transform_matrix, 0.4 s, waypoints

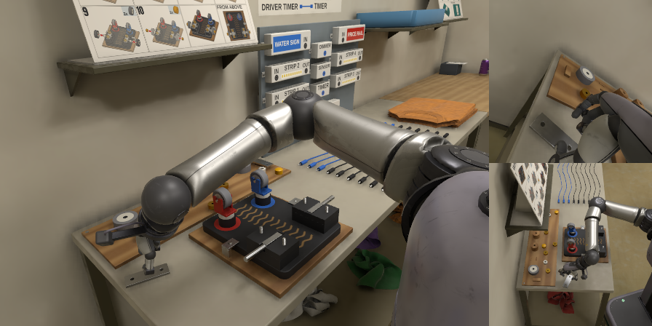R 537 -81 24, 12 14 -98, 76 -65 0, 24, tips 13 14 90, 13 65 91, 5 36 62, -8 34 55. Base. Camera 153 268 426, 40 -82 -40, -91 -42 -5
matrix: 0.642 0.757 0.122 0.537 0.744 -0.653 0.141 -0.081 0.186 0.000 -0.982 0.024; gripper: 0.024; thumb: 0.013 0.014 0.090; index: 0.013 0.065 0.091; middle: 0.005 0.036 0.062; ring: -0.008 0.034 0.055
base: 0.000 0.000 0.000

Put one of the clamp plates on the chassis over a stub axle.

matrix: 0.641 0.758 0.121 0.537 0.745 -0.652 0.141 -0.082 0.186 0.000 -0.983 -0.010; gripper: 0.026; thumb: 0.013 0.013 0.090; middle: 0.005 0.036 0.063; ring: -0.008 0.034 0.056
